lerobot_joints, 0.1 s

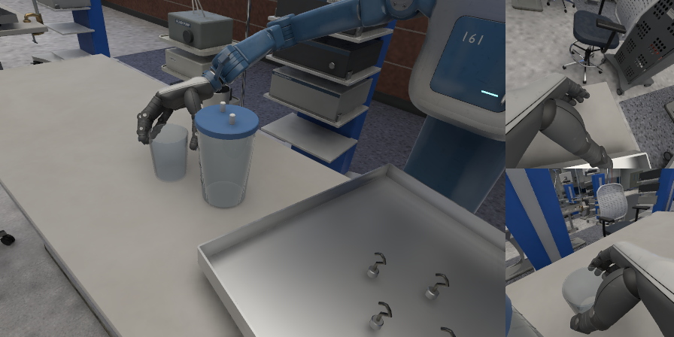R joints -1 67 -10 115 25 -44 105, 730 -478 106, 53 46 -72, 69 -72 5, 111, tips 21 0 176, 30 133 178, 6 131 178, -18 130 173, -39 129 154. L joints 18 49 -11 105 27 -81 129, 792 532 101, 69 -33 -65, -2 -90 43, 136, tips 21 15 175, 30 -148 177, 6 -149 178, -18 -150 173, -40 -147 146. Torso joints 438. Camera 1074 184 547, -58 -57 -58, -74 66 9
{"right_j1.pos": -1.0, "right_j2.pos": 67.1, "right_j3.pos": -10.3, "right_j4.pos": 115.4, "right_j5.pos": 25.3, "right_j6.pos": -44.3, "right_j7.pos": 104.8, "right_grip.pos": 81, "right_thumb_x.pos": 21.2, "right_thumb_y.pos": 0.1, "right_thumb_z.pos": 176.3, "right_index_x.pos": 30.5, "right_index_y.pos": 132.7, "right_index_z.pos": 177.8, "right_middle_x.pos": 5.7, "right_middle_y.pos": 131.2, "right_middle_z.pos": 177.9, "right_ring_x.pos": -17.5, "right_ring_y.pos": 129.9, "right_ring_z.pos": 172.8, "right_little_x.pos": -38.5, "right_little_y.pos": 129.1, "right_little_z.pos": 154.2, "left_j1.pos": 18.2, "left_j2.pos": 49.2, "left_j3.pos": -10.8, "left_j4.pos": 104.9, "left_j5.pos": 26.6, "left_j6.pos": -80.5, "left_j7.pos": 129.3, "left_grip.pos": 100, "left_thumb_x.pos": 21.3, "left_thumb_y.pos": 15.4, "left_thumb_z.pos": 175.3, "left_index_x.pos": 29.9, "left_index_y.pos": -148.4, "left_index_z.pos": 177.0, "left_middle_x.pos": 5.6, "left_middle_y.pos": -149.0, "left_middle_z.pos": 177.9, "left_ring_x.pos": -17.8, "left_ring_y.pos": -149.9, "left_ring_z.pos": 172.6, "left_little_x.pos": -39.9, "left_little_y.pos": -147.0, "left_little_z.pos": 145.9, "t1.pos": 437.9}

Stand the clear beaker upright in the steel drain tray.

{"right_j1.pos": -1.0, "right_j2.pos": 67.1, "right_j3.pos": -10.3, "right_j4.pos": 115.4, "right_j5.pos": 25.3, "right_j6.pos": -44.3, "right_j7.pos": 104.8, "right_grip.pos": 91, "right_thumb_x.pos": 21.3, "right_thumb_y.pos": -6.5, "right_thumb_z.pos": 176.2, "right_index_x.pos": 29.5, "right_index_y.pos": 139.3, "right_index_z.pos": 177.8, "right_middle_x.pos": 5.7, "right_middle_y.pos": 139.1, "right_middle_z.pos": 177.9, "right_ring_x.pos": -17.5, "right_ring_y.pos": 139.7, "right_ring_z.pos": 172.7, "right_little_x.pos": -39.7, "right_little_y.pos": 140.1, "right_little_z.pos": 149.9, "left_j1.pos": 18.2, "left_j2.pos": 49.2, "left_j3.pos": -10.8, "left_j4.pos": 104.9, "left_j5.pos": 26.6, "left_j6.pos": -80.5, "left_j7.pos": 129.3, "left_grip.pos": 100, "left_thumb_x.pos": 21.3, "left_thumb_y.pos": 15.4, "left_thumb_z.pos": 175.3, "left_index_x.pos": 29.9, "left_index_y.pos": -148.4, "left_index_z.pos": 177.0, "left_middle_x.pos": 5.6, "left_middle_y.pos": -149.0, "left_middle_z.pos": 177.9, "left_ring_x.pos": -17.8, "left_ring_y.pos": -149.9, "left_ring_z.pos": 172.6, "left_little_x.pos": -39.9, "left_little_y.pos": -147.0, "left_little_z.pos": 145.9, "t1.pos": 437.9}
